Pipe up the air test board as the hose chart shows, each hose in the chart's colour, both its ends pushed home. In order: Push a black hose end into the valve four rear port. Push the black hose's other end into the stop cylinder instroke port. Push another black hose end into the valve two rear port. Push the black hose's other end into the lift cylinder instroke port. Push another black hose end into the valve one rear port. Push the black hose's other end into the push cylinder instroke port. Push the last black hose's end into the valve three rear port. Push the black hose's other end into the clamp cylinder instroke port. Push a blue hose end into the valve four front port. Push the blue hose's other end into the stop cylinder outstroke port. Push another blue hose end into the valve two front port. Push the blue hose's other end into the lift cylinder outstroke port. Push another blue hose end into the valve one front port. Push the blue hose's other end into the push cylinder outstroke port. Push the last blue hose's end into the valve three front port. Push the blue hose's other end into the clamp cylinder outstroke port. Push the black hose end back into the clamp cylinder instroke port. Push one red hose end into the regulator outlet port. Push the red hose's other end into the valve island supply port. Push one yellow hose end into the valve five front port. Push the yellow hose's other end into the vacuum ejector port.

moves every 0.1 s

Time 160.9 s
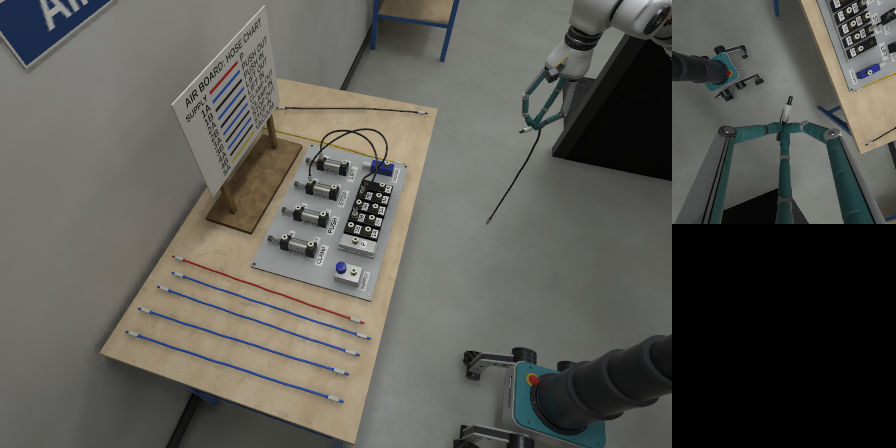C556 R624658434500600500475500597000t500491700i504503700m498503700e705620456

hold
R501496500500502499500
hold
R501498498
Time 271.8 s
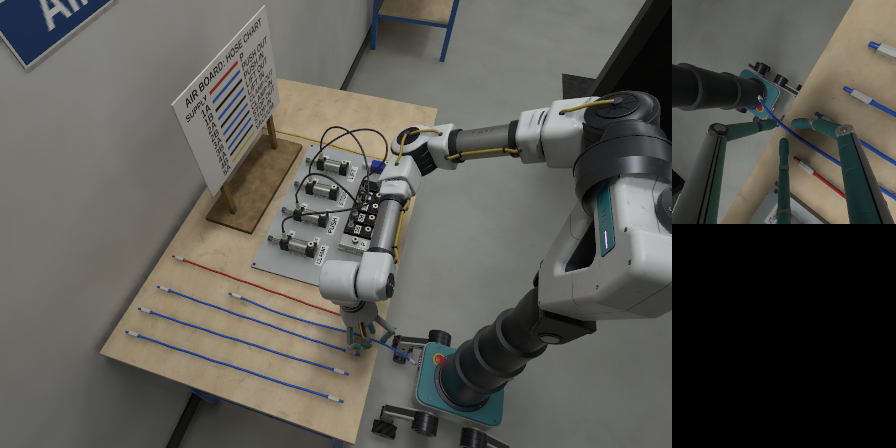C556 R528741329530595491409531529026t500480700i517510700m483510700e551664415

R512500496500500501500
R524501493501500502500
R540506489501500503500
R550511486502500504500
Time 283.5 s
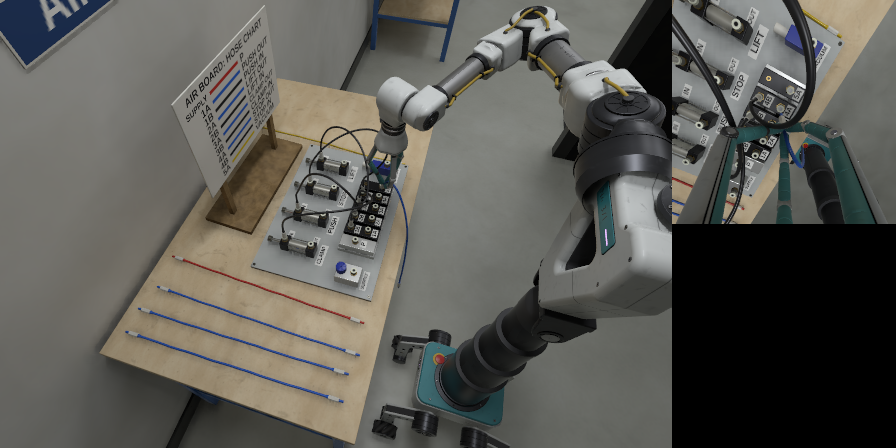C556 R538714434500600500595500467004t500493700i506504700m492506701e619626473

R499506499
hold
hold
hold
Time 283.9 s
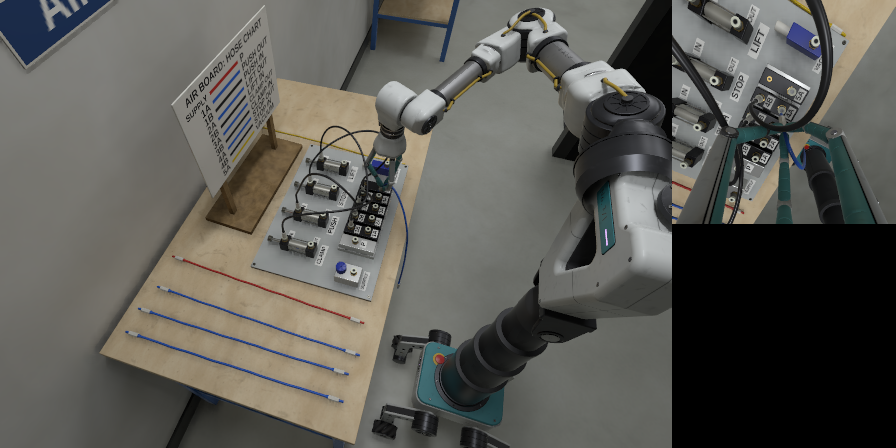C556 R538717434500600500595500467004t500493700i506504700m492506701e619626473

hold
hold
hold
hold
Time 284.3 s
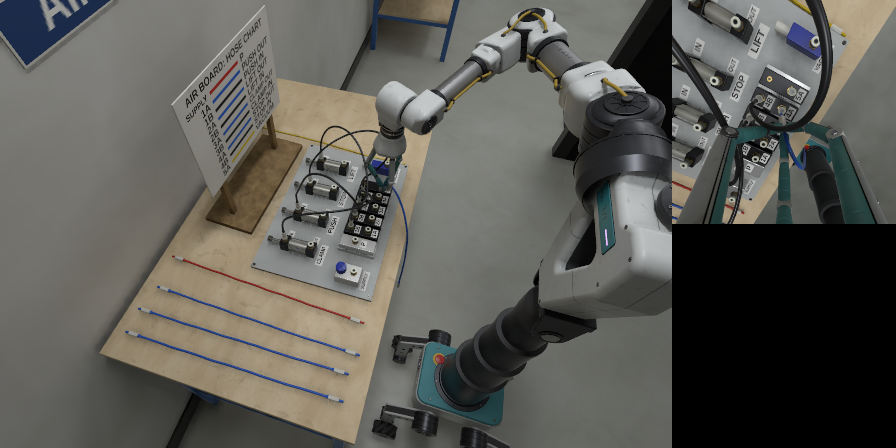C556 R538717434500600500595500467004t500493700i506504700m491505701e619626473

hold
hold
hold
hold
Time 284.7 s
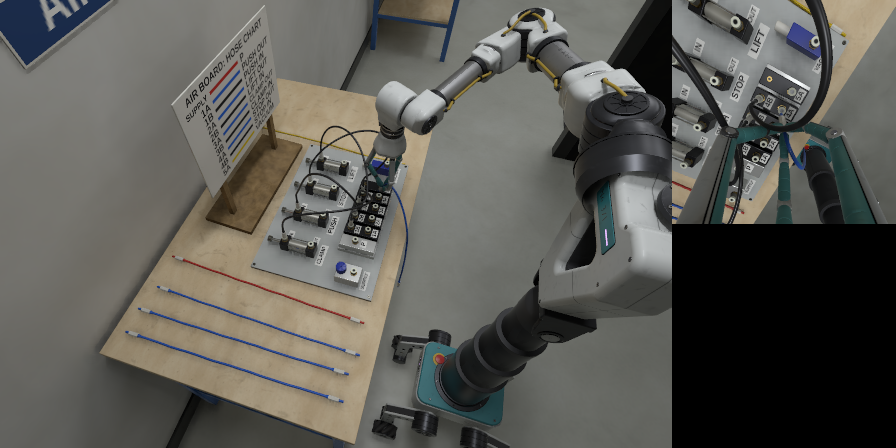C556 R538717434500600500595500467004t500493700i506504700m491505701e619626473

hold
R500503501
R500507503
R500509502
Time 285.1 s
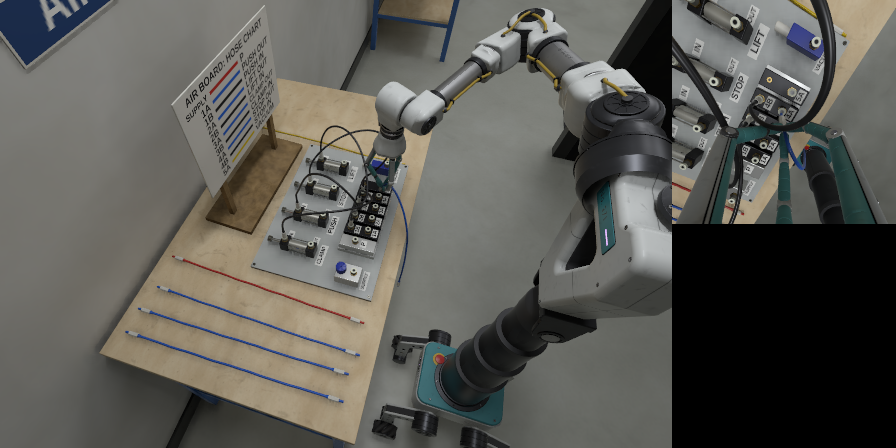C556 R538717435500600500595500467004t500493700i506504700m491505701e619627473

R500509499
R501507497
R501506497
R501505497
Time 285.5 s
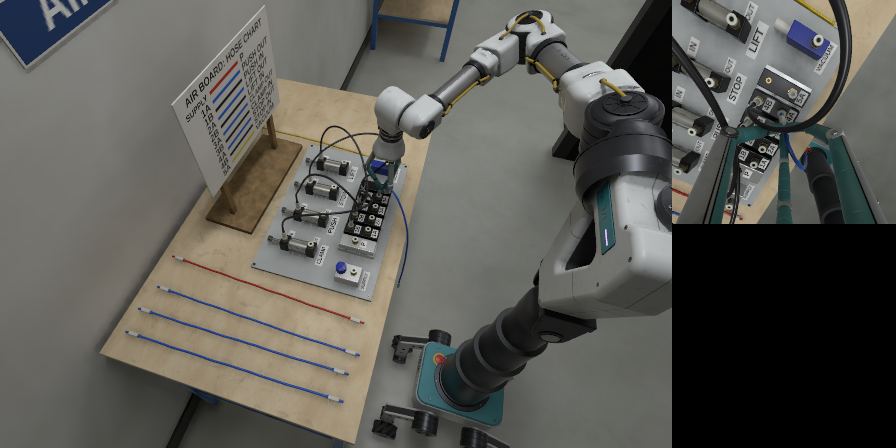C556 R538721435500600500595500467004t500493700i506504700m491505701e619628473

R501505497
R500504497
R500503498
R499502501
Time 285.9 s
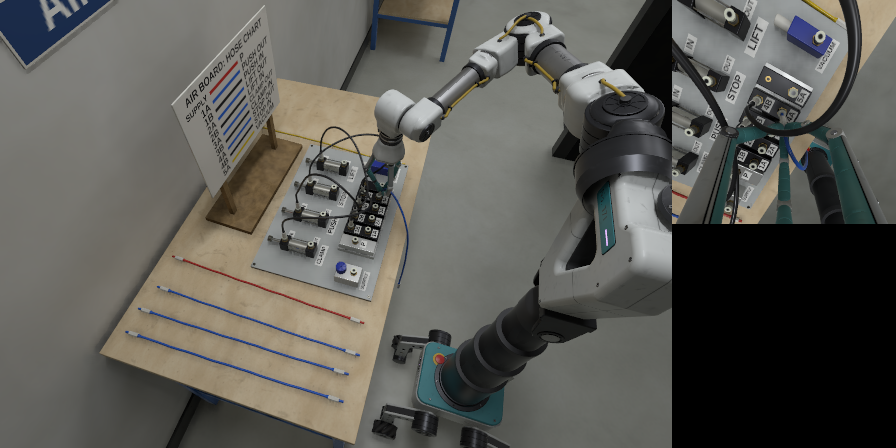C556 R538722434500600500595500467004t500493700i506504700m491505701e618628472

R498501504t500507498i491494496m511493495
R496500507t500508498i490494496m512493495
R496500508t500508497m513492494
R495501509
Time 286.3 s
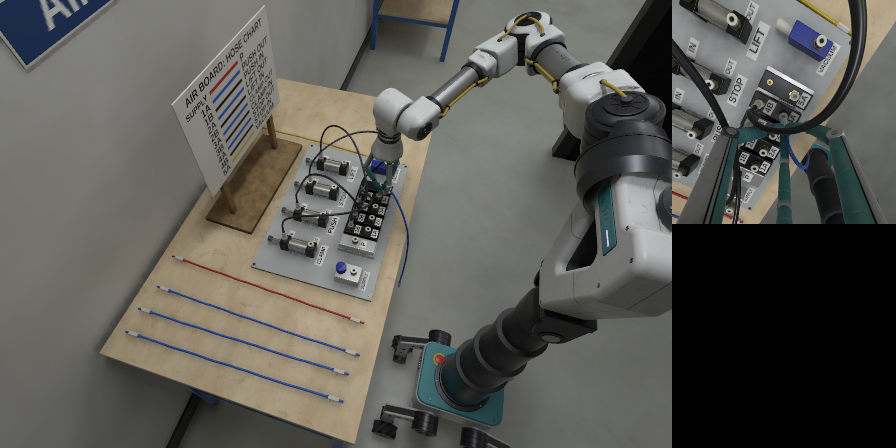C556 R536722436500600500595500467003t500494699i506505700m491506701e618628472

R496501508
R497503506i490493496
R499505503
R501506500
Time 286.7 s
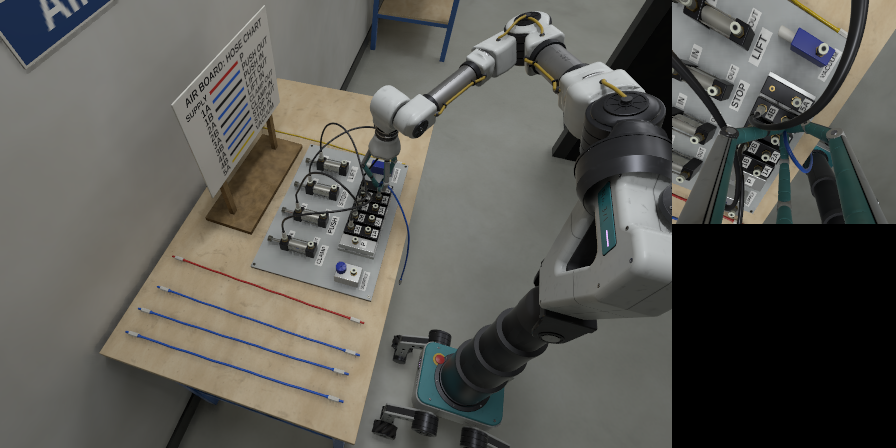C556 R535722438500600500595500467003t500494699i506504700m491506701e617628472

hold
hold
hold
R501503500
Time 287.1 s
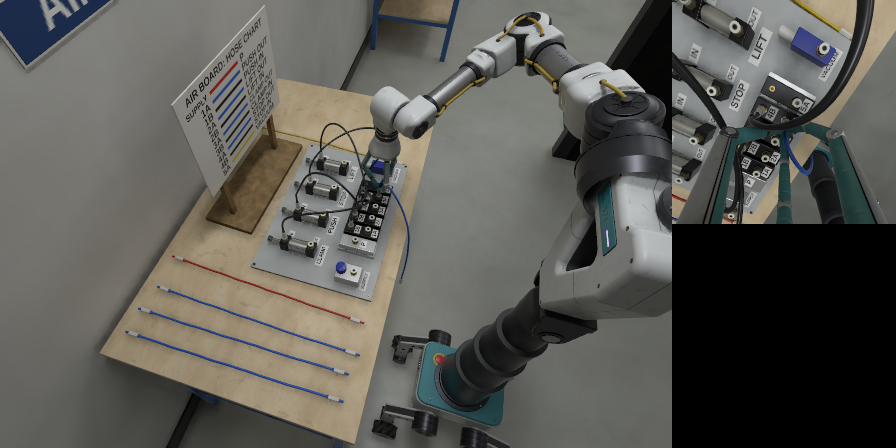C556 R535723438499600500595501467003t500494699i506504700m491506701e617629472

hold
R501504500t500514495i481488491m522486490
R502507500t500523490i470482484m533480483
R502510500t500527488i466479480m537477479
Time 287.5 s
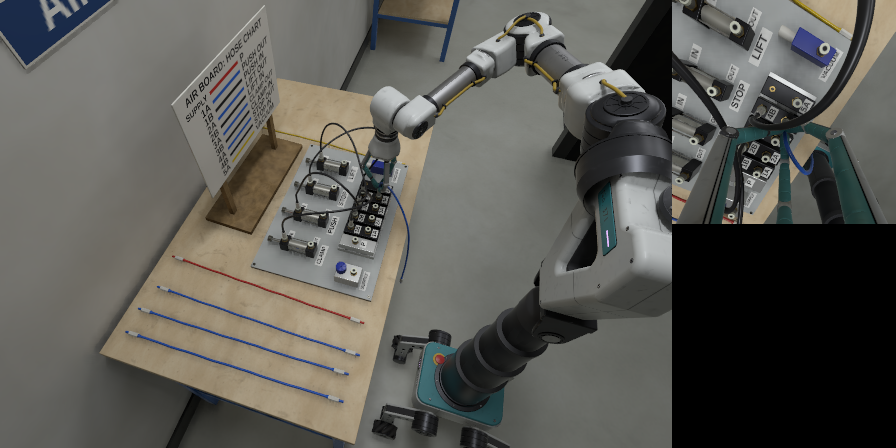C556 R535723438499600500595501467002t500495699i505503699m491506700e617629472

R503513500i466480480m538477479e500499500
R502515500e500500500
R502517501t500526488
R501514500
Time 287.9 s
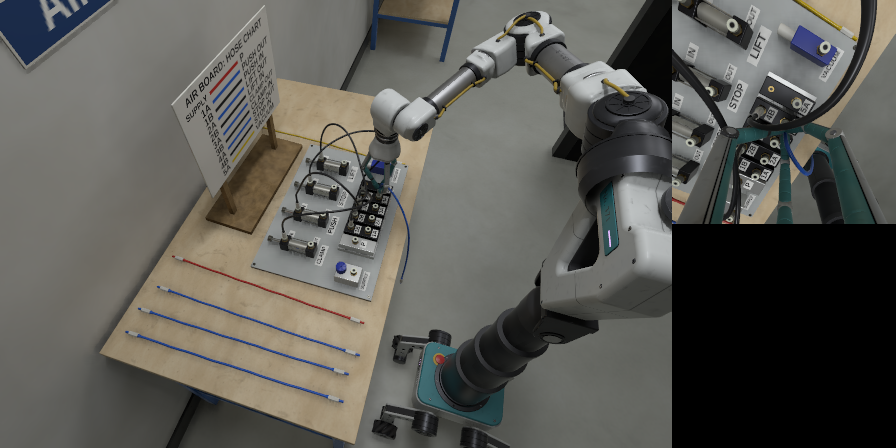C556 R535725439499600500595501467001t500496698i505503699m492507700e617628472

hold
R501514500
hold
hold
R501509500t500525489i467481482m536477481
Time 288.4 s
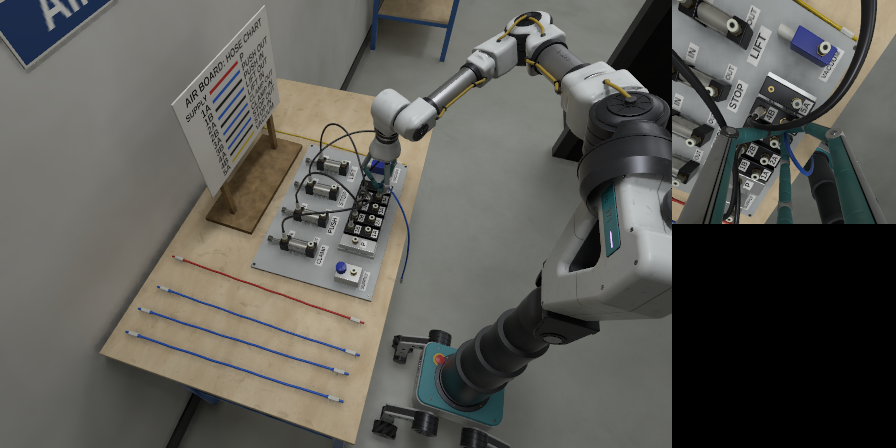C556 R535725439499600500595501468001t500496698i505503699m492507699e617628472

R501504500t500515493i478487488m525483487
R501501500t500499499i497498497m507494496
R501499500t500488501i509505500m494501499
R501497500t500487502i511507501m493502500
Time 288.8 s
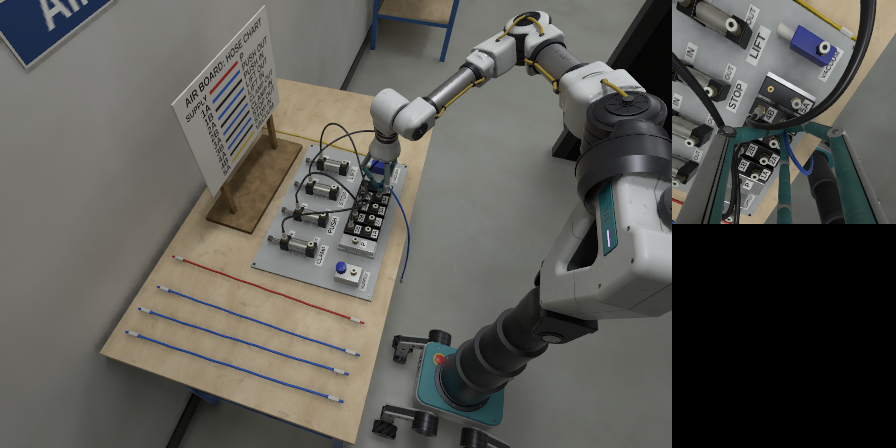C556 R536725439500600500595500468005t500492698i507503698m490506699e617628472

R500493500t500487502i511507502m493503501
R496485499t500493501i504502501m497502501
R490475500
R483461501i499499500m501500500
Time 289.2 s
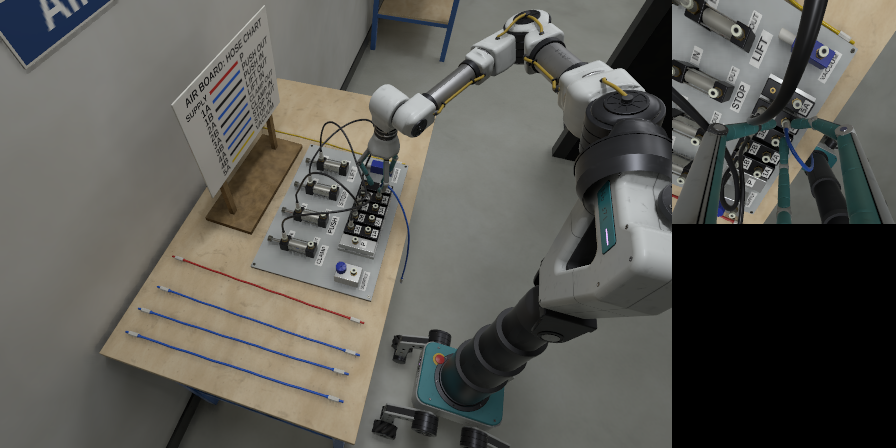C556 R534721439500600500595500468026t500479700i516509700m484509700e617627473

R476449502
R473437503t500500501i499500500
R473429503t500496500i503502500m496502500
R479424502500501499500t500494500i505503500m494503500e483479499
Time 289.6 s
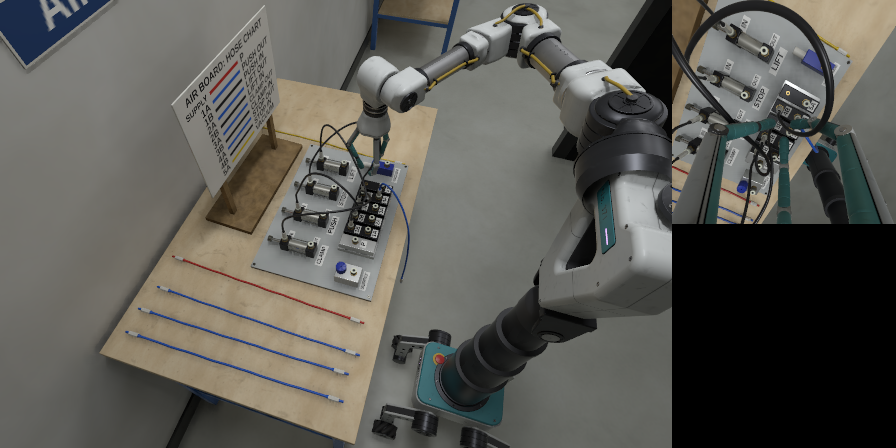C556 R525702441500600500595500467027t500478700i516509700m484509700e611623472

R488424499500502499500t500497499e489476500
R503432495500507500500t500501500m498501500
R518445491500513500500t500502500
R535466486500524500500
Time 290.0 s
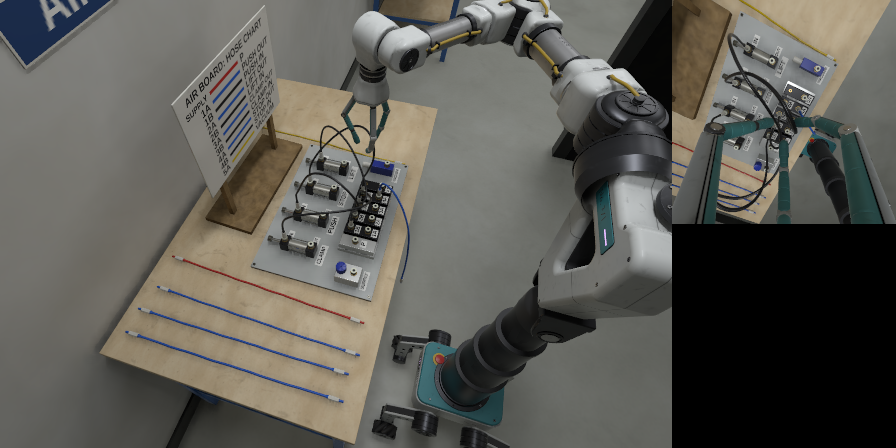C556 R524679440499600500592501461035t500476700i520512700m479512700e610615472

R547487482500533499500
R555505479499541497500
R558515478498546495500t500502500i498499500m502499500
R558524480497549492500t500507498i492496498m508496498
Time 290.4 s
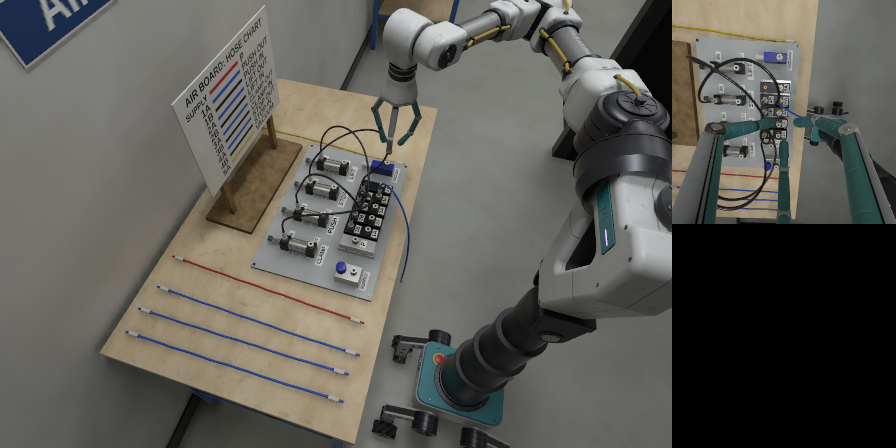C556 R541678434501600499567499425034t500477700i520511700m480512700e622615474

R556532485495549488500t500502500i498499500m502499500
R553543492495550486500
R551553499495550486500
R550560505497550488500
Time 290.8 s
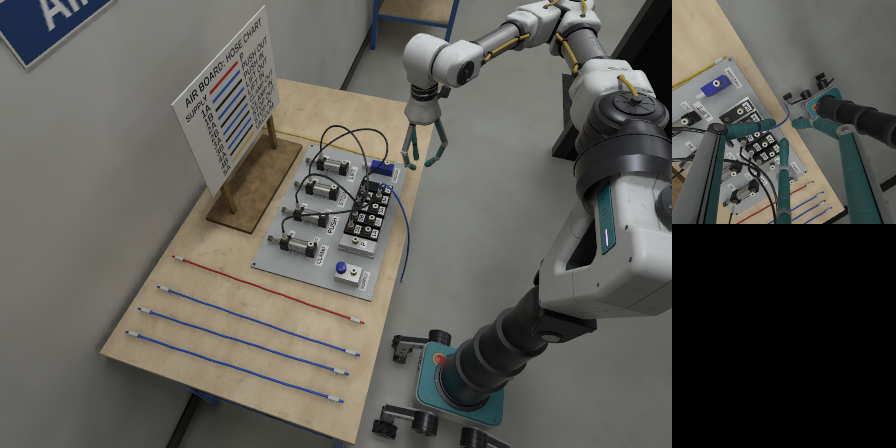C556 R560691430512599490513488402029t500479700i518510699m482510699e635617473

R550565508499549490500
R549567509501549492500
R546567508503548494500t500501500i499500500
R539568506505545497500t500506498i494496498m506496498
